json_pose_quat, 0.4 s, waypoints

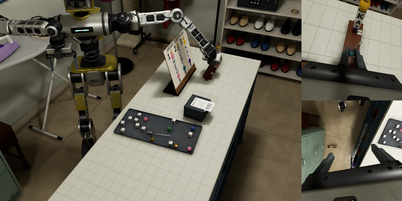R 357 -70 332, 0 0 -100, 0 100 0, 110. L -32 782 54, -56 32 -76, 49 87 0, 18. Base. Camera 1580 311 1113, -77 2 -64, 6 100 -4
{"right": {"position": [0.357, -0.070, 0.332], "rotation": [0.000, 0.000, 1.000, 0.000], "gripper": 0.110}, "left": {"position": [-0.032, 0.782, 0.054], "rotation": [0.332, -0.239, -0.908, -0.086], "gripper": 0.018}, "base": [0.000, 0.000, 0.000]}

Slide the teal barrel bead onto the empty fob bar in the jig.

{"right": {"position": [0.357, -0.069, 0.332]}, "left": {"position": [-0.032, 0.782, 0.053], "rotation": [0.331, -0.239, -0.909, -0.086], "gripper": 0.030}}
